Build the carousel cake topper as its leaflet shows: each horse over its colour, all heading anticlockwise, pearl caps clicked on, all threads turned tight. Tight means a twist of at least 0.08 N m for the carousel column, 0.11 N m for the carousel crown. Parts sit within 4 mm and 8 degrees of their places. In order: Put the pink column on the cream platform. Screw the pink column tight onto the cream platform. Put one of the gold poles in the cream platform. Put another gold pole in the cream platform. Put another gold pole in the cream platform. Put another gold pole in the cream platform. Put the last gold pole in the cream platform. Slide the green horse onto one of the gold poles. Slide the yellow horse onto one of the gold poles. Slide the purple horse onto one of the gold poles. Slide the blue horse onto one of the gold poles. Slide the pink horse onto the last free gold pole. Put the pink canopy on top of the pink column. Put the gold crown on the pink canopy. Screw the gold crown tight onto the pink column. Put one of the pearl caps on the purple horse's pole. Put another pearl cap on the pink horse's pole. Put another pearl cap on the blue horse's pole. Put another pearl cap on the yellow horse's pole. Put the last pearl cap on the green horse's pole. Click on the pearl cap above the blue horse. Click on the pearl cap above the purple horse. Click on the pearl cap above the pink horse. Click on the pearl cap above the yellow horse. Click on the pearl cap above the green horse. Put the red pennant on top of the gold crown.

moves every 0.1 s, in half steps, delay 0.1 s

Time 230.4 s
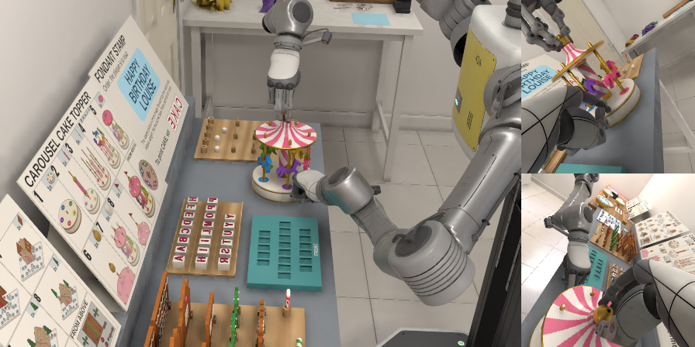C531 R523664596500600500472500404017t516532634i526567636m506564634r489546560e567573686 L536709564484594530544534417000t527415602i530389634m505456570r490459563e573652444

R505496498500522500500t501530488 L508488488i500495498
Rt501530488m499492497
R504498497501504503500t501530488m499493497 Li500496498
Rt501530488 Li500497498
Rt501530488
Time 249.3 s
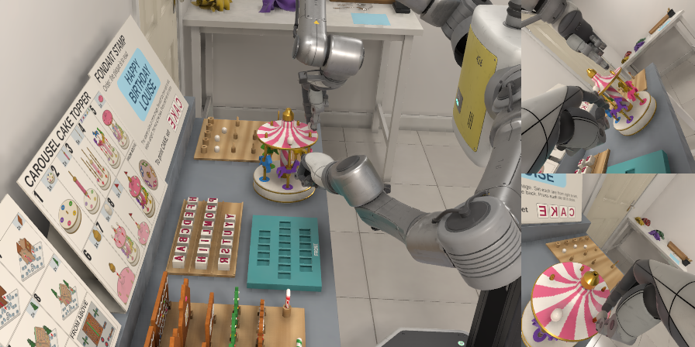C531 R539668592500600500474500597003t516536634i517563636m507548572r489545564e545578641 L534688548472589535525542413000t527415602i531381631m505456570r490459563e584632430

R504520502
R504512502
hold
hold
hold
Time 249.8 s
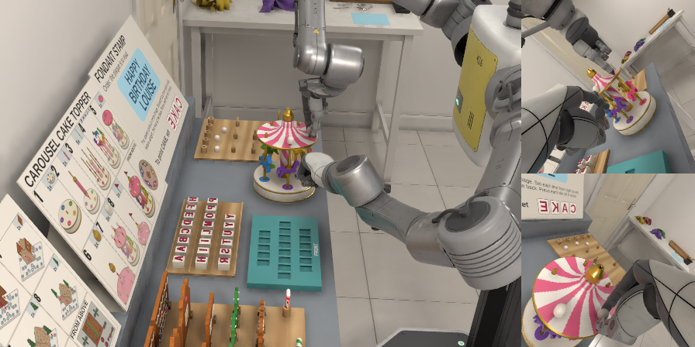C531 R539672592500600500474500597003t516536634i517562636m507548572r489545564e544580640 L534688548472589535525542413000t527415602i531381631m505456570r490459563e584632430

Rt501507498m500500501r500500501
R501496503t501508498i500495498m500499500r499500500
R501486503i501494498m500500499r500500499
R503476504m500500498r500501498
R503472504t501505499i501495499
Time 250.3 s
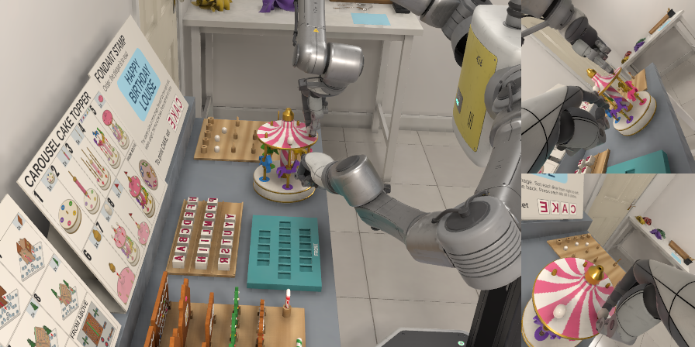C531 R538670593500600500474500597002t516537634i517563636m507547572r489545564e545579641 L534688548472589535525542413000t527415602i531381631m505456570r490459563e584632430

R504478502t501504499i500496499m499500500r500500501
Rt501504499m500500501
Rm500500502
Ri501495498
hold
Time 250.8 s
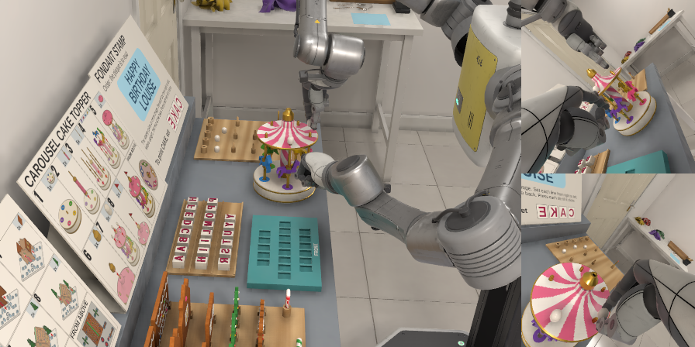C531 R539667593500600500474500597002t516536634i517563636m507548573r489545564e546577641 L534688548472589535525542413000t527415602i531381631m505456570r490459563e584632430

hold
hold
R504498505
hold
hold
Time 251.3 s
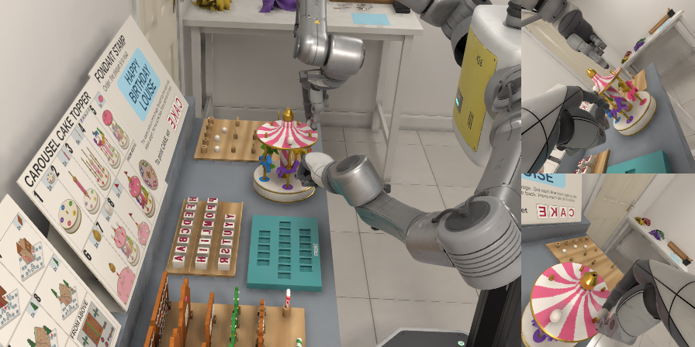C531 R539667593500600500474500597003t516536634i517563636m507548573r489545565e546577642 L534688548472589535525542413000t527415602i531381631m505456570r490459563e584632430

hold
R504512502
R505526503
R505530503
R504524502
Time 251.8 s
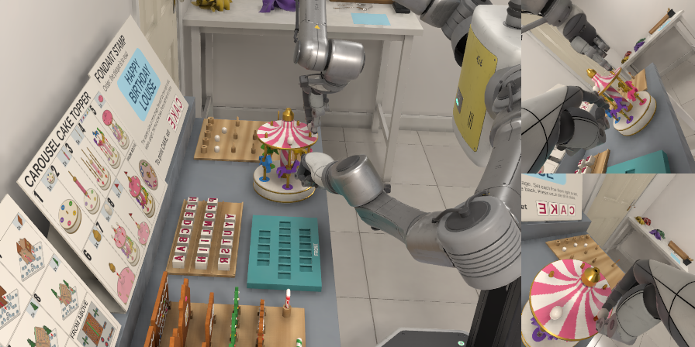C531 R539670593500600500474500596003t516536634i517563636m507548573r489545565e545579641 L534688548472589535525542413000t527415602i531381631m505456570r490459563e584632430

hold
R503504504
hold
hold
Rt501504499i500497499
Rt500501500i500499500
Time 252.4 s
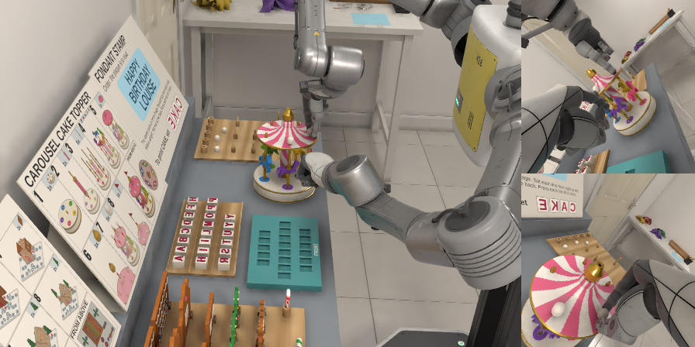C531 R539673593500600500474500597003t516536634i517563636m507548573r489545565e544581641 L534688548472589535525542413000t527415602i531381631m505456570r490459563e584632430

Rt500499500i500501500
hold
Rt500499500i500501500
Rt500499500i500501500
Rt500497500i500503500
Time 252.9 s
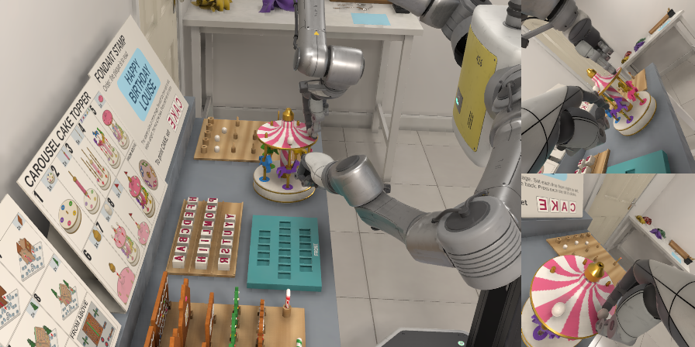C531 R539673593500600500474500597005t516535634i517564636m507548573r489545565e544581641 L534688548472589535525542413000t527415602i531381631m505456570r490459563e584632430

Rt499495500i499506500m500500502r500499502
Rr500499504
Rt500498500m500500502r500499505
Rm500500502r500499504
Rm500500502
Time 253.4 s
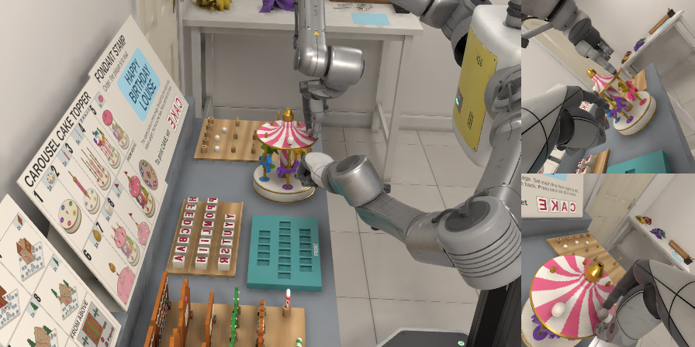C531 R539673593500600500474500597012t515530634i516570636m507548576r489544569e544581641 L534688548472589535525542413000t527415602i531381631m505456570r490459563e584632430

R502494501m500500502r500500502
R502476501m500500502r500500501
R502458505m500500502
R494454521500498500500
R484460541500496500500m500500502
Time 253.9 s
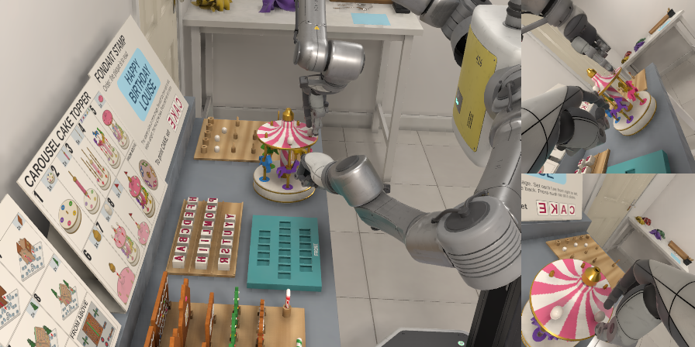C531 R539669593500600500474500596013t515530634i516570636m507548578r489543571e545578642 L534688548472589535525542413000t527415602i531381631m505456570r490459563e584632430

R460476574500494500500e524480573
R440492600500492500500e528490591
R422516609500492500500e524510590
R413538601500494500500e514530574
R406556587500494500500e502544553
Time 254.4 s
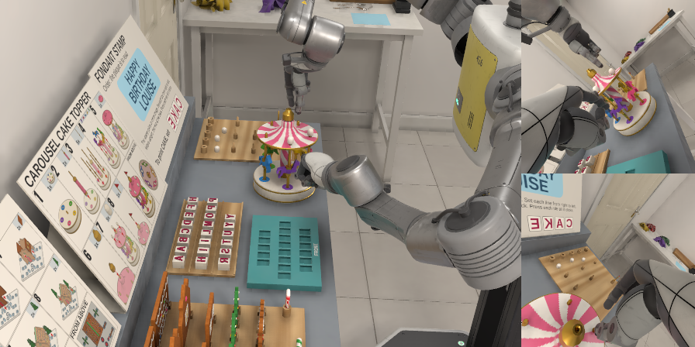C531 R524666614501600500468501595013t515530634i516570636m507547580r489543571e552576664 L534688549472589535525542413000t527415602i531381631m505456570r490459563e584632430

R401568575501494503500e493550532
R400576564501494503500
R399582557501494503500
R401586549
R405588541500496504500
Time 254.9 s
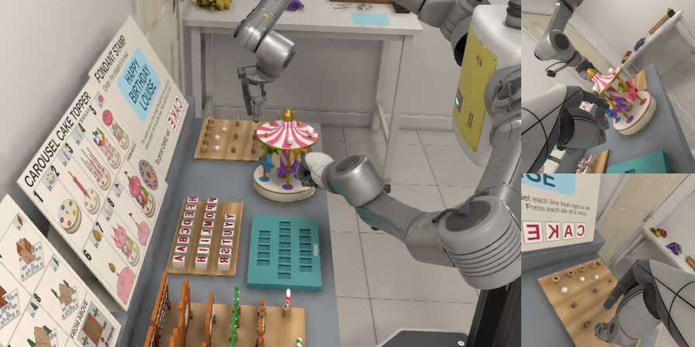C531 R501682630502600500464501593013t515530634i516570636m507547580r489543571e549588669 L534688548472589535525542413000t527415602i531381631m505456570r490459563e585632430

R418582530
R434574520
R459564510500498504500
R479554505
R495544502
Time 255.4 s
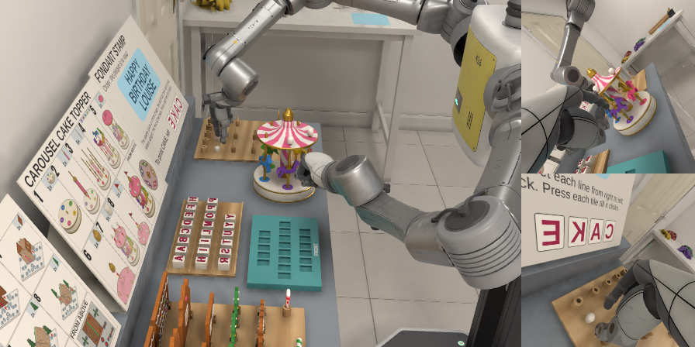C531 R482702637501600500462500593013t515530634i516570636m507547580r489543571e544604664 L534688548472589535525542413000t527415602i531381631m505456570r490459563e585632430

R500534500
R503518499
hold
R503500499
hold
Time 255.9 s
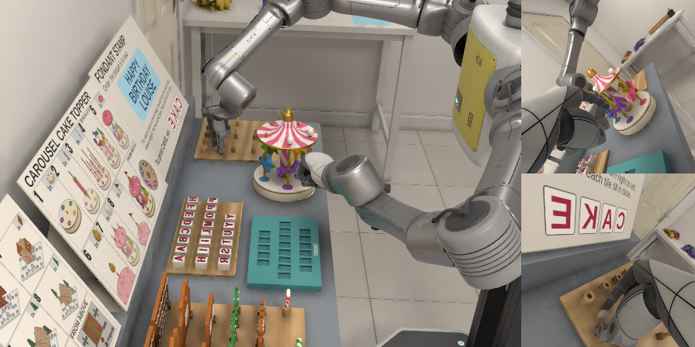C531 R481709637500600500462500592013t515530634i516571636m507547580r489543571e543609662 L534688548472589535525542413000t527415602i531381631m505456570r490459563e585632430

hold
Ri500500499
R502500501t501504500i501495500
R500500500t501506500i501494500
hold
Rt501505500i500494500
Rt501505500i501494500
